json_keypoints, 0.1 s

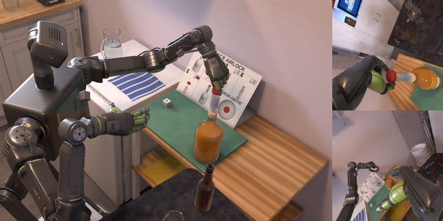R 366 -58 496, -7 95 -32, 100 7 -1, 96, tips 15 -12 123, 21 106 124, 4 106 125, -13 107 122, -28 104 102. L 608 284 395, 30 16 -94, -53 85 -2, 22, tips 18 -22 124, 16 -72 125, 6 -45 63, -10 -43 56, -22 -42 51. Base. Camera 695 -887 1266, -18 73 -66, 96 29 5
{"right": {"points": [374.1, -171.2, 533.6, 308.1, -61.7, 496.1, 423.8, -53.6, 495.0], "thumb": [15.0, -12.0, 123.1], "index": [21.1, 105.6, 124.2], "middle": [3.9, 106.2, 125.3], "ring": [-12.5, 106.7, 121.6], "little": [-28.2, 104.4, 102.2]}, "left": {"points": [571.8, 264.0, 508.1, 596.8, 301.2, 394.9, 618.6, 265.9, 395.8], "thumb": [18.5, -22.0, 124.0], "index": [16.0, -71.8, 125.2], "middle": [6.2, -45.3, 62.5], "ring": [-9.9, -43.3, 55.7], "little": [-21.8, -41.7, 50.5]}, "base": [0.0, 0.0, 0.000]}

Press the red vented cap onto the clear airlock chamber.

{"right": {"points": [374.3, -171.4, 533.4, 308.3, -61.9, 495.9, 424.0, -53.9, 494.9]}, "left": {"points": [571.6, 264.1, 508.2, 600.6, 294.9, 395.2, 614.6, 272.4, 395.7], "thumb": [20.1, -47.0, 116.9], "index": [18.8, -47.3, 118.1], "middle": [6.2, -44.6, 63.3], "ring": [-10.1, -43.6, 55.6], "little": [-21.5, -41.7, 50.5]}}
